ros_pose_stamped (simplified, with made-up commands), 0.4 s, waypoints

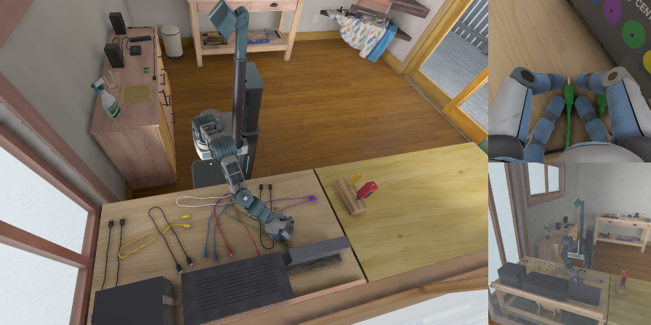R -204 708 28, -61 33 -72, 78 38 -49, 28, tips 0 -23 158, 24 0 158, 0 24 157, -23 0 158. Base. Camera 140 970 1083, -18 -54 -82, -97 22 7
pose: {position: {x: -0.2044, y: 0.7084, z: 0.0277}, orientation: {x: -0.552, y: -0.744, z: 0.055, w: 0.371}}
gripper: {position: 0.0285}
thumb: {thumb_x: 0.0000, thumb_y: -0.0234, thumb_z: 0.1577}
index: {index_x: 0.0239, index_y: 0.0000, index_z: 0.1576}
middle: {middle_x: 0.0000, middle_y: 0.0241, middle_z: 0.1574}
ring: {ring_x: -0.0235, ring_y: 0.0000, ring_z: 0.1577}
base: {forward: 0.0000, left: 0.0000, turn_left: 0.000}

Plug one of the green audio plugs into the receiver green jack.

pose: {position: {x: -0.2044, y: 0.7082, z: 0.0237}, orientation: {x: -0.552, y: -0.744, z: 0.054, w: 0.371}}
gripper: {position: 0.0221}
thumb: {thumb_x: 0.0000, thumb_y: -0.0189, thumb_z: 0.1576}
index: {index_x: 0.0191, index_y: 0.0000, index_z: 0.1581}
middle: {middle_x: 0.0000, middle_y: 0.0231, middle_z: 0.1579}
ring: {ring_x: -0.0215, ring_y: 0.0000, ring_z: 0.1582}
